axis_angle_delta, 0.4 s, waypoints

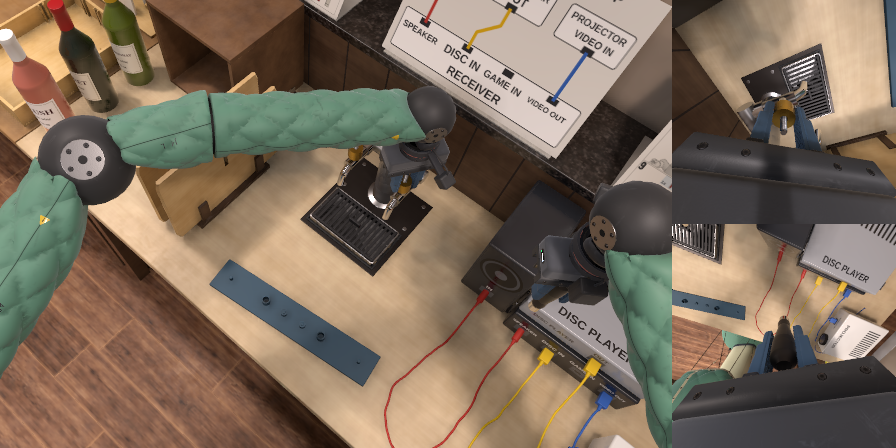R 603 -535 393, 0 0 -100, 17 -99 0, 26. L 837 -309 201, 0 0 -100, -52 86 0, 28. Base. Camera 269 -274 1073, 45 7 -89, 27 -96 6

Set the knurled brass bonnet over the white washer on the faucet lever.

right position: 0.0 0.0 0.0; rotation: 0.45 -0.60 -0.67 0.3; gripper: 0.0
left position: 0.1 -0.1 -0.2; rotation: -0.01 0.00 -1.00 51.9; gripper: 0.0
base: 0.0 -0.1 0.0
